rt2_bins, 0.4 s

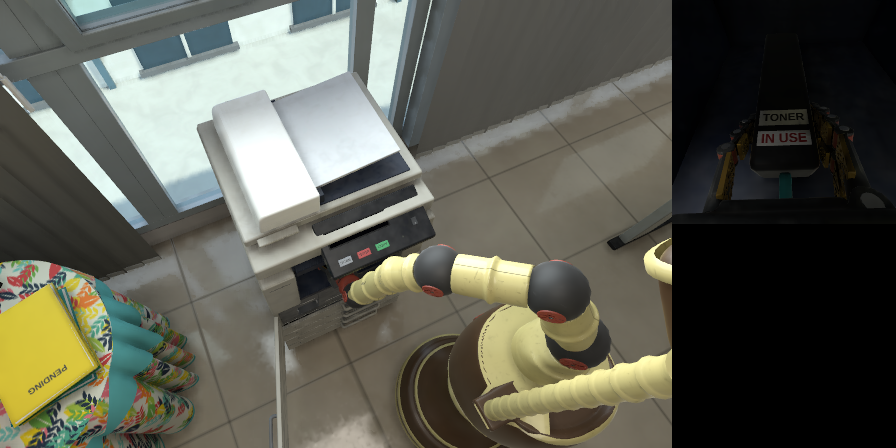R 633 348 230, 82 -1 -58, 0 -100 1, 71. Camera 80 583 1635, 41 -20 -89, -42 -91 1

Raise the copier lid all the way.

0 128 128 128 128 128 128 77
